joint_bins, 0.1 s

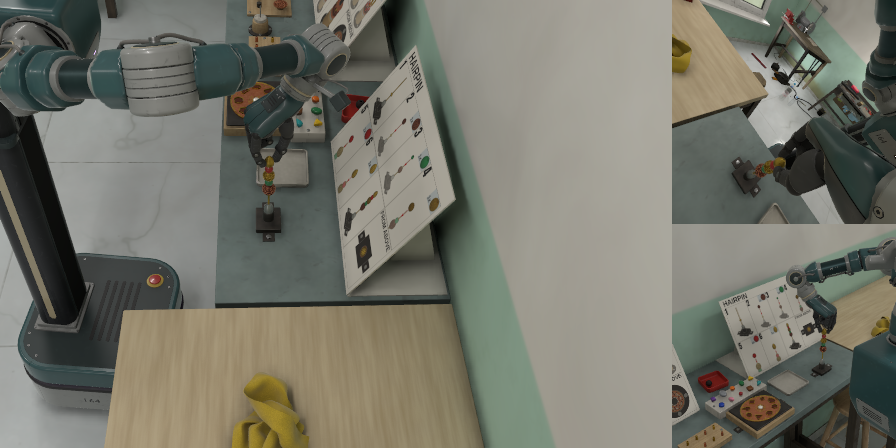R joints 119 28 -124 88 -52 109 18, 474 -163 175, 0 -1 -100, -86 -51 0, 5, tips 14 33 123, 16 59 125, 6 45 63, -10 42 56, -22 41 51. Torso joints 663. Base. Camera 560 -1099 1069, 4 66 -75, 100 4 8

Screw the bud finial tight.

128 135 126 124 143 118 159 0 128 128 128 128 128 128 128 128 128 128 128 128 128 128 128 128 128 128 128
